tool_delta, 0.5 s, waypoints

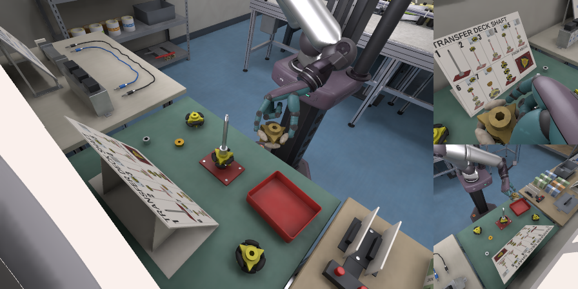R 165 395 411, -14 79 -60, -97 0 23, 50, tips 15 2 125, 15 90 126, 7 45 63, -10 42 56, -22 42 51. Camera 655, 3 74 67, 100 -4 0

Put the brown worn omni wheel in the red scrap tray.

R469407665509500489485t501522500i501478499m500500500r500500501l501499501
